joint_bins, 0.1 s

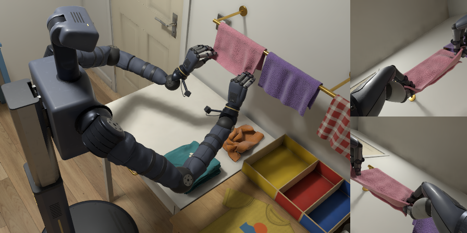R joints 43 24 -39 74 37 40 -7, 718 -128 1201, 91 37 21, -25 8 96, 0, tips 15 38 125, 18 51 126, 4 48 126, -13 47 121, -28 49 109. L joints 62 27 -82 84 -85 -67 118, 690 67 1197, 98 -8 20, 21 16 -96, 0, tips 16 -39 125, 25 -50 126, 4 -48 125, -12 -47 122, -28 -49 109. Torso joints 747. Base. Camera -176 -990 2095, 40 60 -69, 86 -50 6

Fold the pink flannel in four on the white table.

122 131 136 144 135 106 122 1 128 128 128 128 128 128 128 128 128 128 128 128 128 128 128 126 132 133 143 145 133 113 0 128 128 128 128 128 128 128 128 128 128 128 128 128 128 128 128 128 128 128
